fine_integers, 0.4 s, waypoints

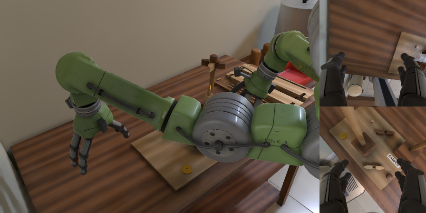R 448 38 921, 22 39 -89, 88 -48 1, 114, tips 18 -65 148, 18 65 148, -18 65 148, -18 -65 148. L 439 492 964, 13 -6 -99, 39 -91 10, 126, tips 18 74 147, 18 -74 147, -18 -74 147, -18 74 147. Base. Camera -97 543 1466, 74 -31 -59, -42 -91 -5
44768,3819,92080,-24551,-14501,-5877,11406,1843,-6467,14802,1842,6539,14830,-1842,6540,14830,-1842,-6539,14831,43936,49212,96418,29899,6244,1749,12610,1843,7401,14657,1842,-7408,14653,-1842,-7408,14653,-1842,7408,14653,0,0,0

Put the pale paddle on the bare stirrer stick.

45224,3819,85919,-23738,-12732,-8422,10558,1843,-6135,14802,1842,5707,14870,-1842,5708,14870,-1842,-5704,14871,45649,49103,95635,29910,6255,1873,12610,1843,7401,14657,1842,-7408,14653,-1842,-7408,14653,-1842,7408,14653,1,3,2
